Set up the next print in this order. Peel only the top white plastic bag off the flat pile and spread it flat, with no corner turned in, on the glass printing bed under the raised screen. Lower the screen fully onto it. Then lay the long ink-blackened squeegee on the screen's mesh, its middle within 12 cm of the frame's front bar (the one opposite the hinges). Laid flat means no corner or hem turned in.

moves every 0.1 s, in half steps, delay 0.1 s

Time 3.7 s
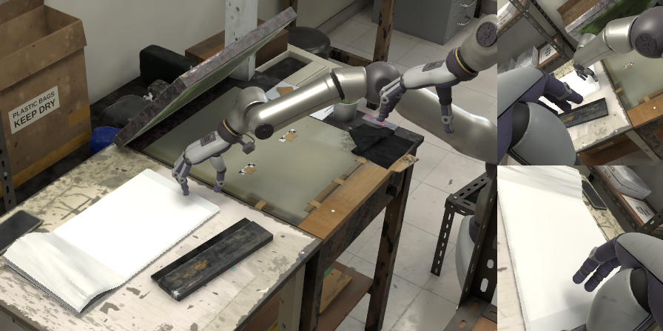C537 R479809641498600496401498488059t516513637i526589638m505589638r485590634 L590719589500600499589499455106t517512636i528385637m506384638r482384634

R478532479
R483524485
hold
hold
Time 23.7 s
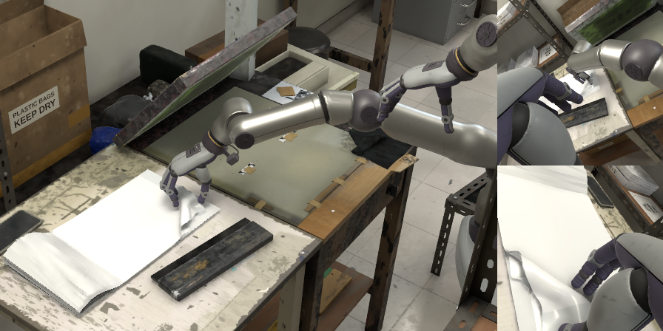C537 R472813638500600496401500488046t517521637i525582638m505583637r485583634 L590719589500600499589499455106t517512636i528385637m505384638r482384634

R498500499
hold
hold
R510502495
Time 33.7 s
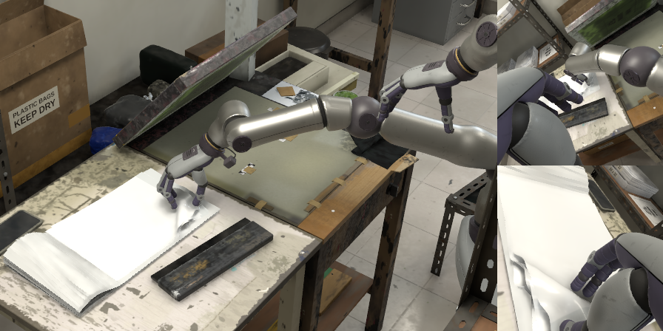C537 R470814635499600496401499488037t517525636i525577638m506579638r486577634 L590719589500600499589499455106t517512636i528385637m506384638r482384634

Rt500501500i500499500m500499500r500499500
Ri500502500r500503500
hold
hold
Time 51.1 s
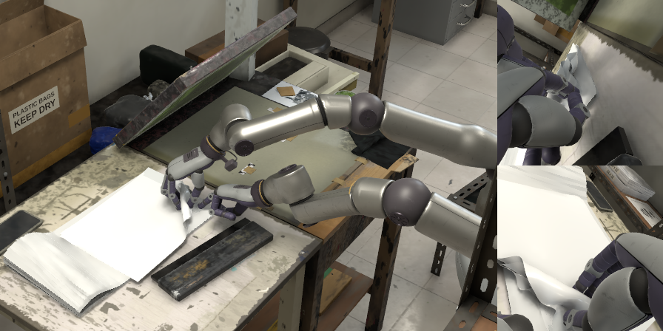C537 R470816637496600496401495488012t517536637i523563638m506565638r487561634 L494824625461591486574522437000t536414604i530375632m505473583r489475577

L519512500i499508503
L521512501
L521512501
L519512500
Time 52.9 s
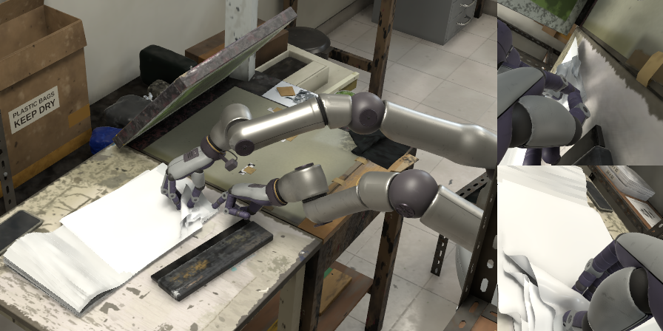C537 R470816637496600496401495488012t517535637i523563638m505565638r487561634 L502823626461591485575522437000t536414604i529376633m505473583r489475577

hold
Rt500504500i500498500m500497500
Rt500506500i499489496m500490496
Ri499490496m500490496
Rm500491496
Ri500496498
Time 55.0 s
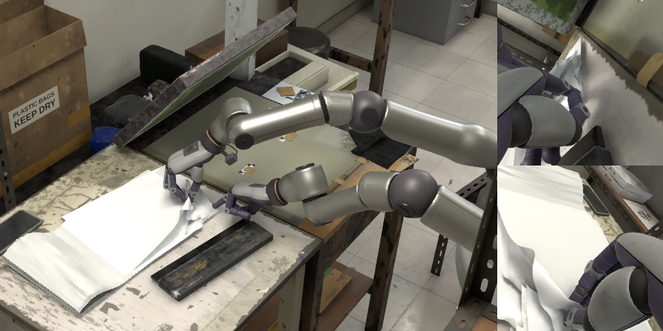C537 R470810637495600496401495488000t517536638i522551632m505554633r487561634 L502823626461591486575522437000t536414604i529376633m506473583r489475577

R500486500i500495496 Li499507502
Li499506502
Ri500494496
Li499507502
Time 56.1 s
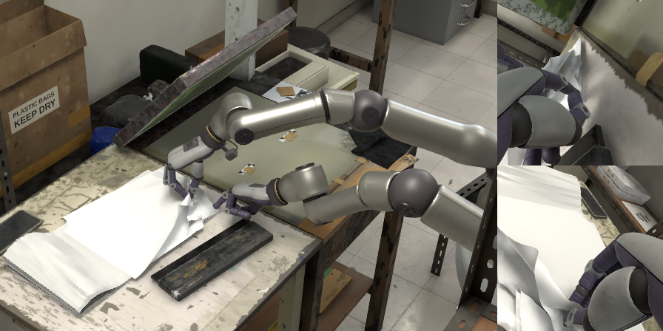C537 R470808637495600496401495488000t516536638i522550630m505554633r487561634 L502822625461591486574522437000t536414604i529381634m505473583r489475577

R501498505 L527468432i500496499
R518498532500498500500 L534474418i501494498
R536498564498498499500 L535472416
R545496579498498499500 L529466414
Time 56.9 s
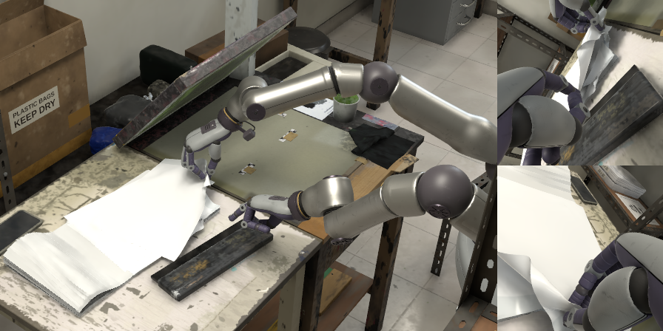C537 R480808656496600495401496485000t516536638i522549630m506554633r487561634 L512807595460591487574523437000t536414604i529376633m506473583r489475577

L501490482
hold
hold
hold
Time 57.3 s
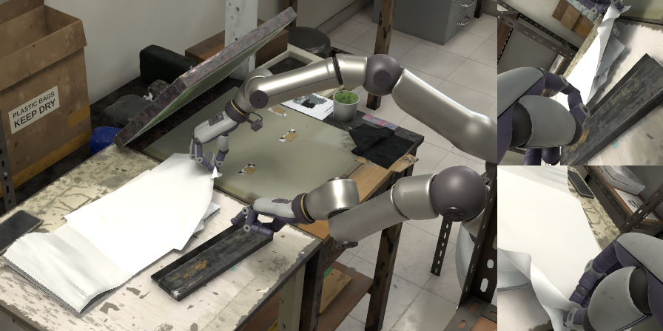C537 R484807662497600494401496484000t516536638i522549630m505554633r487561634 L513803588461591487574523437000t536414604i529376633m505473583r489475577

hold
R518502532500502500500 L521480466502494497500
R538504565498504499500 L539460432503490495500
R548502583498504499500 L547448419504488493500
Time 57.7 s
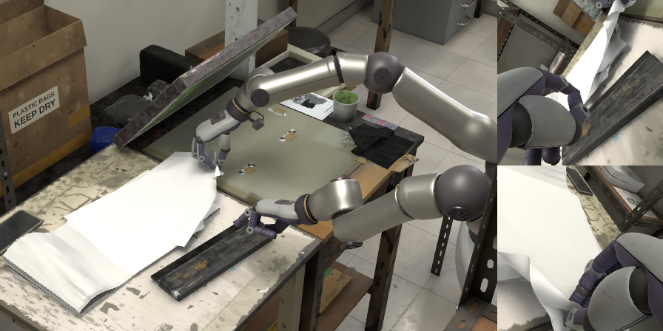C537 R487808667498600494401497485000t516536638i522549630m505554633r487561634 L516800583462592487576522439000t536414604i529376633m505472583r489475577

R544506581498504499500 L547452419505488491500
R544504578498504499500 L548452417504488493500
R545506576499502497500 L546454418504488493500
R545504579499502497500 L547452419504488493500
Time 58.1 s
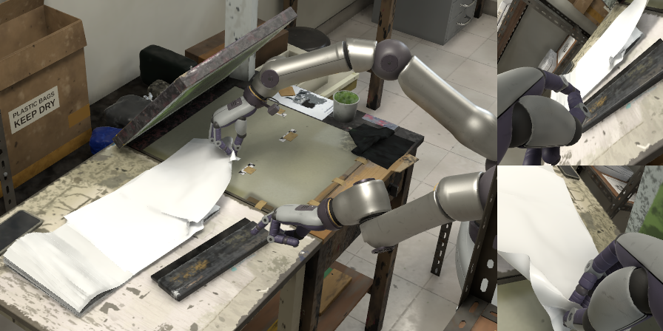C537 R497809686498600492401497488000t516536638i522549630m506554633r487561634 L528788564468594487583521448000t536414604i529376633m505472583r489475577

R545504579498504496500 L548452417505486491500
R544504578497504498500 L546454420504486493500
R544506578498504499500 L544454419504488493500
R545504579499504497500 L546452418504488493500
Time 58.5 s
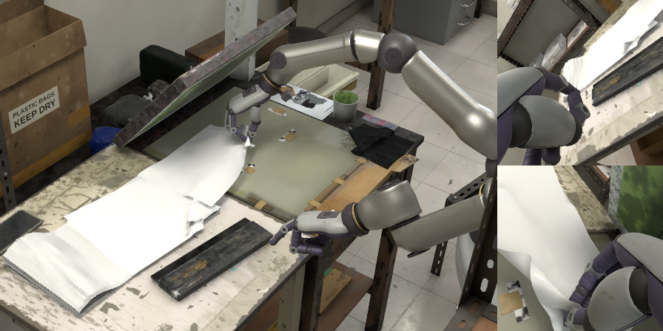C537 R507810703499600491400498491000t516536638i522549630m506554633r487561634 L538778546474596488588518457000t536414604i529376633m506472583r489475577

R545504576499504497500 L546452418504488493500
R542504577498504499500 L546454420504488493500
R539504571498504499500 L543458426504488493500
R527504547 L542456423502488492500
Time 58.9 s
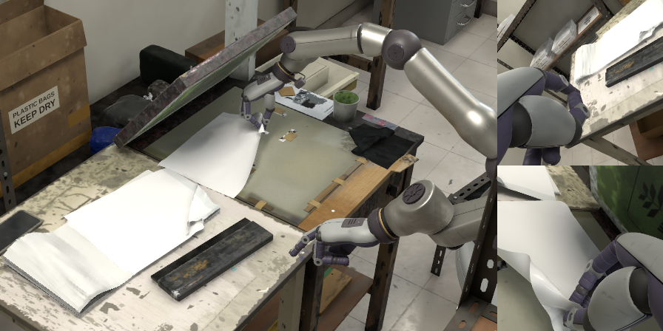C537 R515811718500599490400499493000t516536638i522549630m506554633r487561634 L547769531479597490592516464000t536414604i529376633m506472583r489475577

L543456426502488492500
L533470450501492494500
L514488481
L500498496
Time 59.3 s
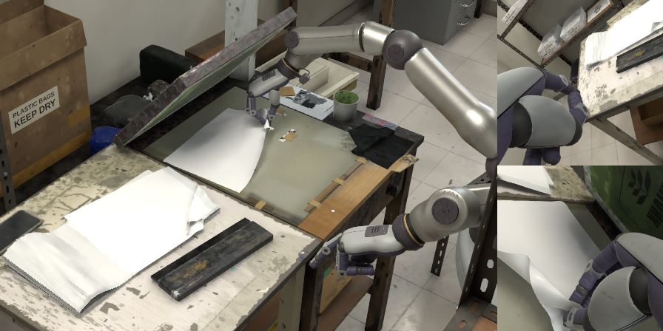C537 R518811722500599490400500494000t516536638i522549630m505554633r487561634 L555762518484598491595513471000t536414604i529376633m505472583r489475577

R500500500
hold
hold
R499502518500504500500
R497502540503512499500
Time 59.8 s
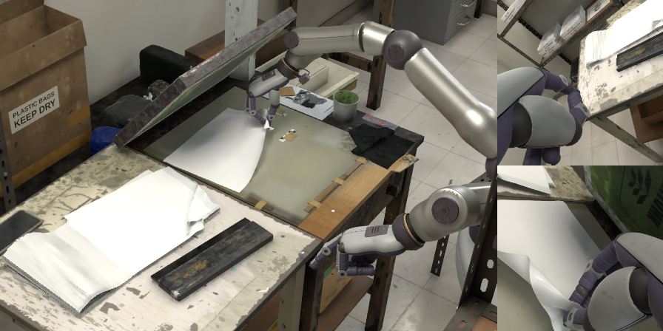C537 R518811722500599490400500494000t516536638i522549630m505554633r487561634 L554762518484598491595512471000t536414604i529376633m505472583r489475577

R497502555503516499500
R496502556503518499500
R496504556504518500500
R497504555504516500500
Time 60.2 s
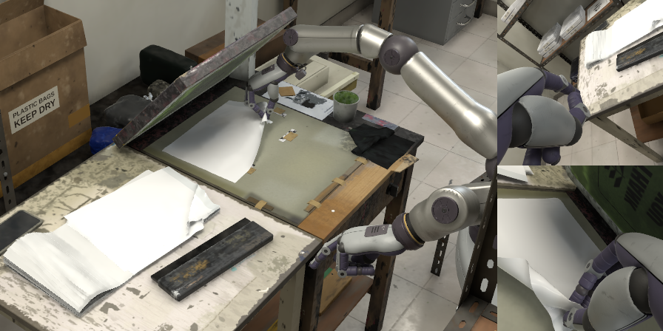C537 R517812733500600491400500506000t516536638i522549630m506554633r487561634 L554762518484598491595512471000t536414604i529376633m505472583r489475577

R498502541503512499500
hold
hold
R500500500
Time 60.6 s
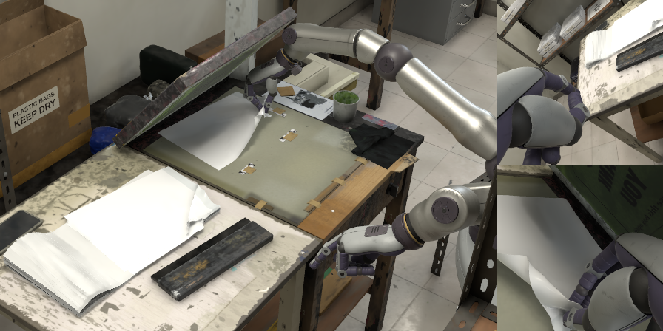C537 R517812740499600493401500513000t516536638i522549630m505554633r487561634 L554762518484598491595512471000t536414604i529376633m506472583r489475577

hold
hold
R502500497502494501500
R505502491502488501500
R506502490502486501500
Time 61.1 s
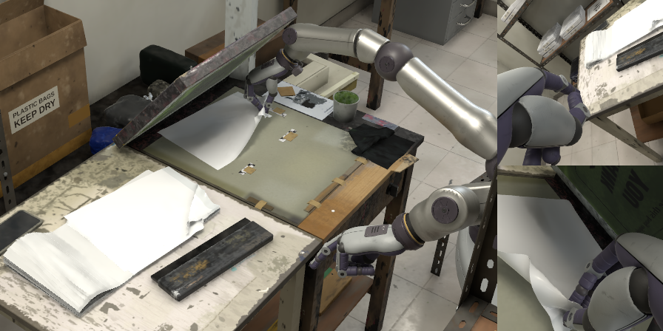C537 R517812740499600494400500510000t516536638i522549630m505554633r487561634 L554762518484598490595512471000t536414604i529376633m506472583r489475577

R506504490500486500500
R511510493503488499500
R516520496505492499500
R522522499505496499500
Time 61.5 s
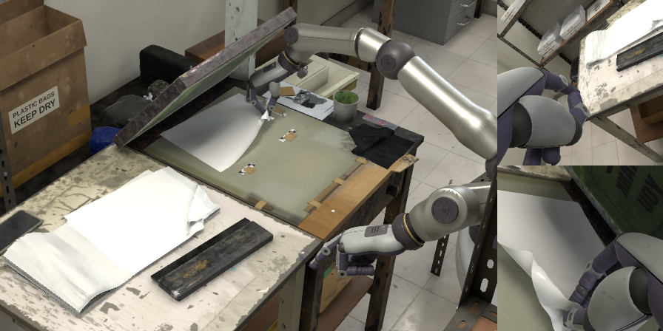C537 R519814738500600496400500500000t516536638i522549630m505554633r487561634 L554762518484598491595512471000t536414604i529376633m506472583r489475577

R522524499505498499500
R517524499504500500500
R513522498504500500500
R509518501
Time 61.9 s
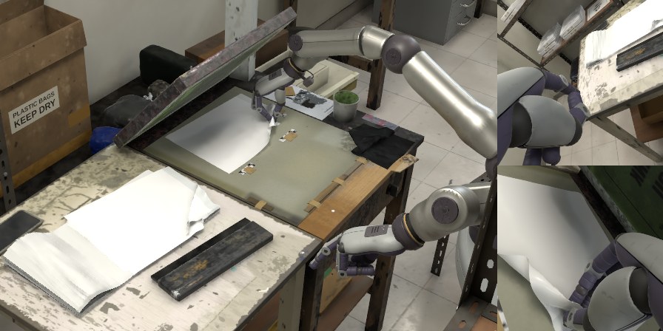C537 R523819738500600500400500499000t516536638i522549630m506554633r487561634 L554762518484598491595512471000t536414604i529376633m506472583r489475577

R504514500
R503516499t501511497
Rt502515496
Rt502520494
Rt503523493
Rt501506497i500503502m500510504r500505499
Rt499488500i501511505m500507502
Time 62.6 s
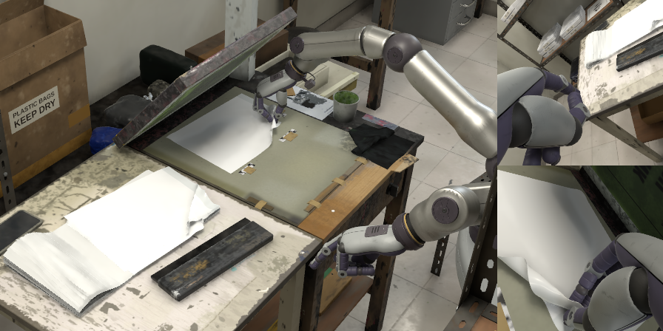C537 R524820738500600501400500499000t517538638i522551631m506554634r487561634 L554762517484598491595512471000t536414604i529376633m506472583r489475577

R501514498t497477501i501511505m500507501r500505499
Rt496471502i501510504m500507501r499507500
Rt496470501i501509502m500508501r499508501
Rt497469498i501508502m500508502r499507501
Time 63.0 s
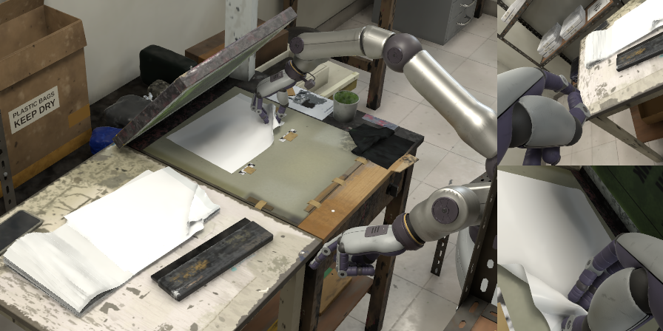C537 R524820738500600501400500499029t514519639i523563636m506565636r487569633 L554762517484598491595512471000t536414604i529376633m506472583r489475577

Rt498471495i501508501m500507501
Rt498476494i501508501
Rt497484495i501509501
R501512498498500499500t498496499i501511502
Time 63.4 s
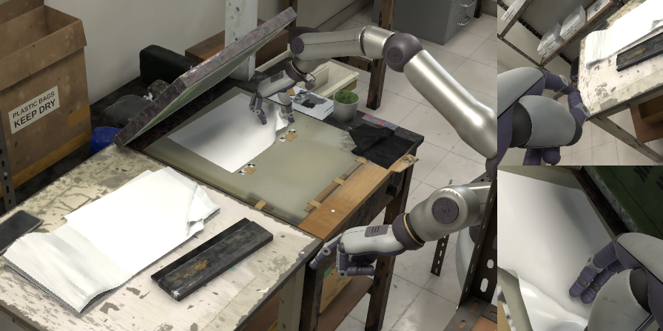C537 R524820738500600501400500499069t511485634i524570637m506571637r486574634 L554762518484598491595512471000t536414604i529376633m506472583r489475577

Rt499502501i501512502
hold
R499512497i501508502
Ri500503501
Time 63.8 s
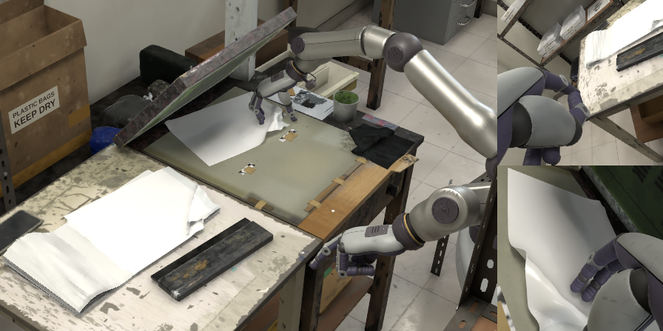C537 R524820738499600500400499499074t509484634i525577638m505573637r486574634 L554762517484598491595512471000t536414604i529376633m505472583r489475577

Ri500499501
Ri500496500
Ri499494500
R502508497i499493499
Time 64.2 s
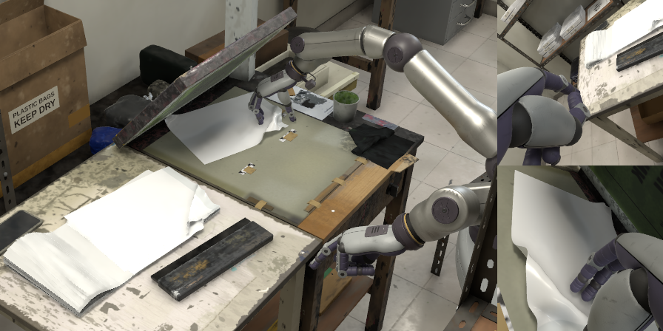C537 R523820738499600500400499499073t509485634i525575638m506574638r486574634 L554762517484598491595512471000t536414604i529376633m506472583r489475577

R501492498i499493499
R498478499499504497500i500497499
R487474499500512500500t500502501i500502500
R479482496501520503500t500504501i500505500
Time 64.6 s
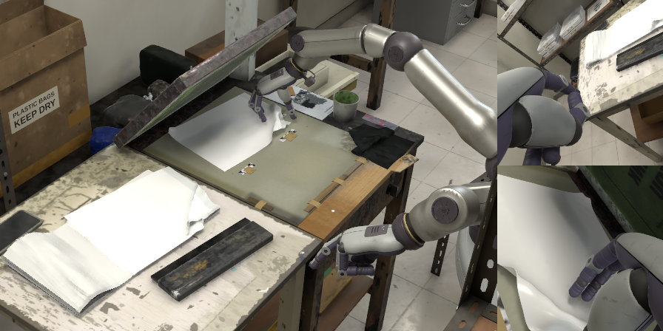C537 R523817738500600500400500502070t509485634i524568637m505574638r486574634 L554762518484598490595512471000t536414604i529376633m505472583r489475577

R476490497501526503500t500505502
R475492499502526504500i500503500
R473496498502524504500t500503501
R476502497501522503500
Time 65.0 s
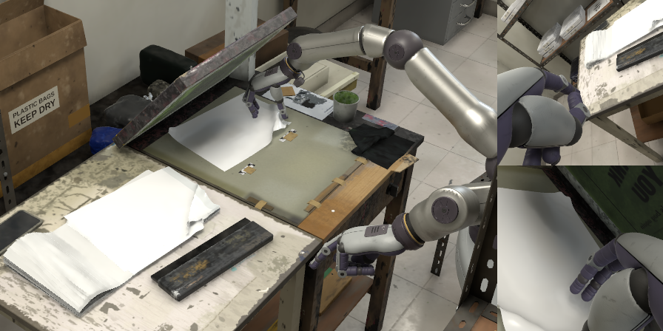C537 R517815738497600501402497522067t509490636i524573638m506574638r486574634 L554762518484598490595512471000t536414604i529376633m505472583r489475577

R483516497501514503500
R494526499
R498518499
hold
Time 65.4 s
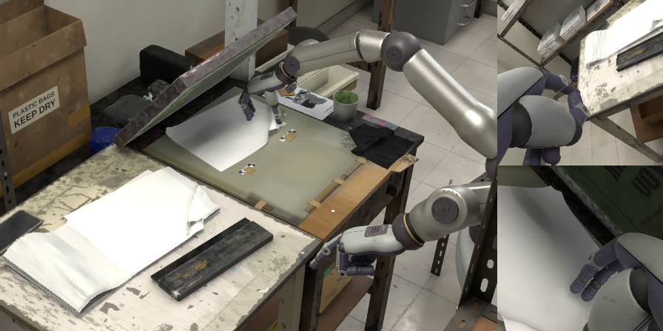C537 R515818737497600501404496528066t509491636i524574638m506574638r486574634 L554762518484598490595512471000t536414604i529376633m505472583r489475577

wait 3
R500506500
R500514500
R500518500
R503514499
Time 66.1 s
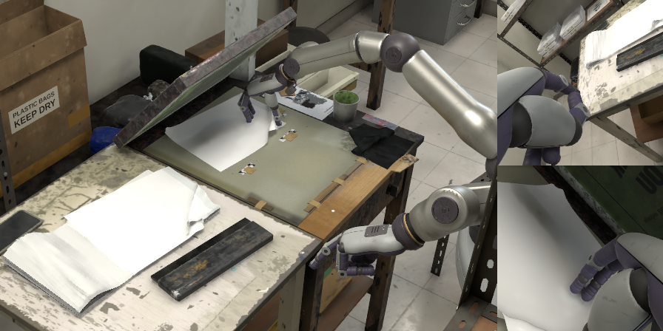C537 R515820737496600501404496528066t509491636i524574638m505574638r486574634 L554762518484598490595512471000t536414604i529376633m506472583r489475577

R503512499t500501500
Rt501503501
Rt501506502
Rt501508502
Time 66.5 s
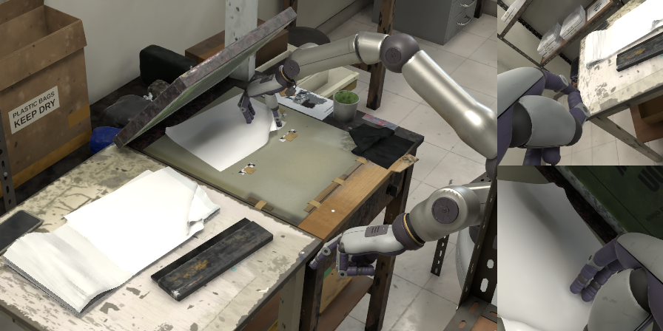C537 R515820737496600501404496528067t509490636i524574637m506573637r486574634 L554762518484598491595512471000t536414604i529376633m506472583r489475577

hold
Rt501508502
Rt501505501
Rt501504501
R501514498499498502500
R503514499500492500500
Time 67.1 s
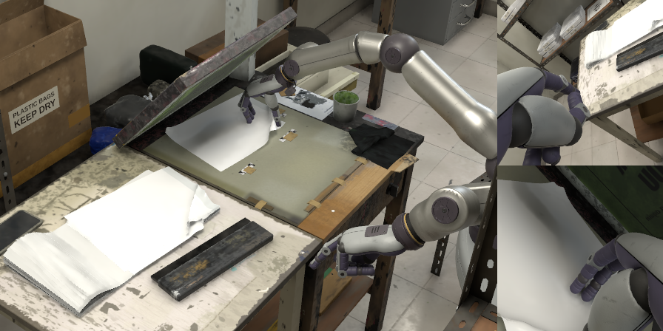C537 R515820737497600501404497528064t509493636i524574637m506573637r486574634 L554762518484598491595512471000t536414604i529376633m506472583r489475577

R504516500500486500500
R504516500499484502500t501504501
R505518499497484501500
R505518499498484499500
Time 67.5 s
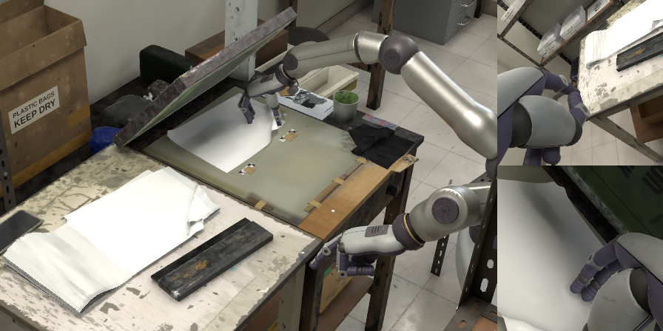C537 R516820737497600501402497519063t510494637i524574637m506573637r486574634 L554762517484598491595512471000t536414604i529376633m506472583r489475577

R504518498500486500500
R504518498499492502500t500504501
R504518498497496501500
Rt499504501
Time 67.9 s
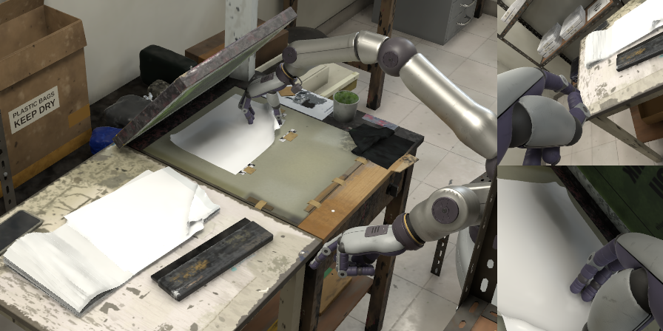C537 R516820737497600501401497512062t510495637i525574637m505573637r486574634 L554762517484598491595512471000t536414604i529376633m505472583r489475577

hold
Rt499503500
Rt499500499
Rt499499499
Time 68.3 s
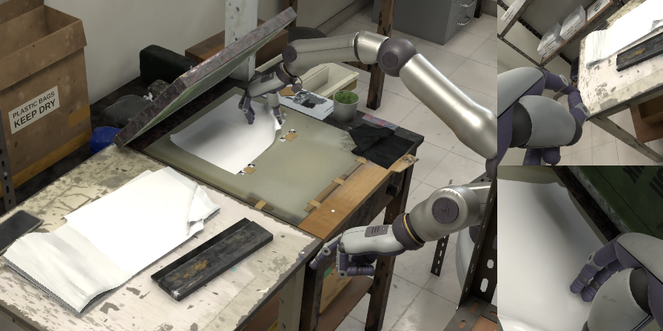C537 R516820737497600501401497511062t510495637i524574637m505573637r486574634 L554762517484598491595512471000t536414604i529376633m506472583r489475577

R509518496500498500500t499504501
R519518495t499504502
R524518496498496499500
R525518494
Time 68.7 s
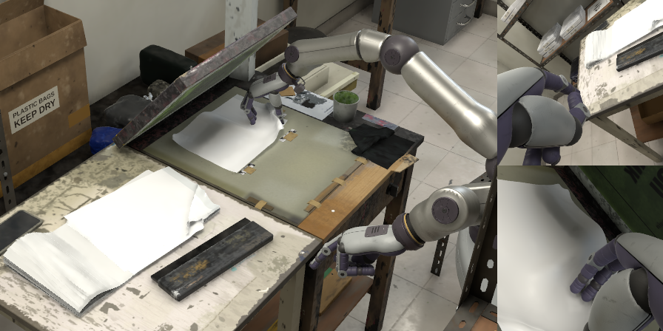C537 R518820737497600501401497511062t508495637i524574637m506573637r486574634 L554762517484598491595512471000t536414604i529376633m505472583r489475577

R525518494498498499500t501497499
R523518493498498499500t501493498
R515518495t501492498
Rt501496499
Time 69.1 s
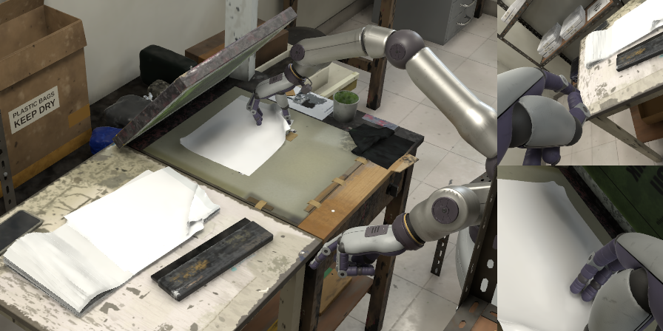C537 R522820736497600501400497509065t508492636i524573637m505573637r486574634 L554762517484598491595512471000t536414604i529376633m505472583r489475577

Ri500500501
Rt501502501i500499501
Ri501506501m500506501r499507500
Ri501510501m500509501r499510501
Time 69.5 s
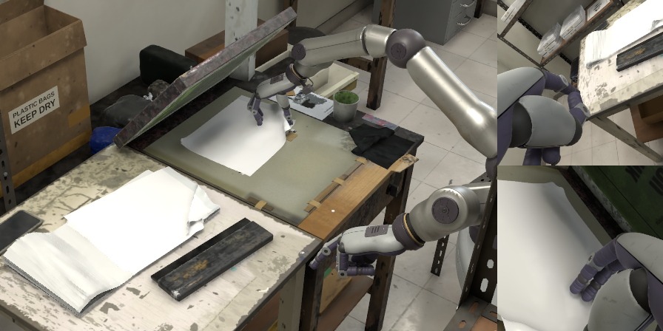C537 R522820736496600501400496509067t508490635i524573638m506573637r486574634 L554762518484598491595512471000t536414604i529376633m506472583r489475577

Ri501512502m500512503r499512502
R504518498t501502501i501512502m500512503r499512501
Ri501512501m500512502r499512501
Rt501501500i501512500m500512502r499512500
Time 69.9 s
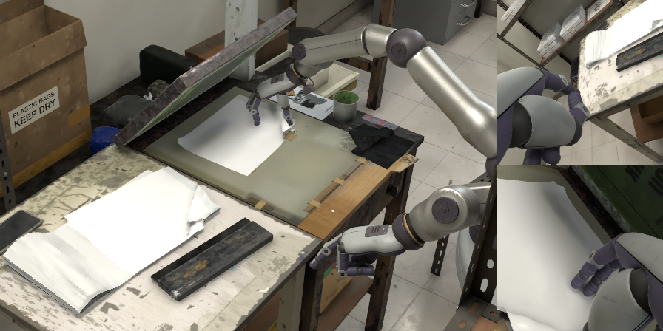C537 R522820736496600501400496509077t509491636i526585639m506584639r485592635 L554762517484598491595512471000t536414604i529376633m505472583r489475577

R502520497499498495500i501512500m500513502r499512499
Ri501512499m500513501r499512499
Ri501512499m500513501r499512498
Ri501512499m500513501r499512498
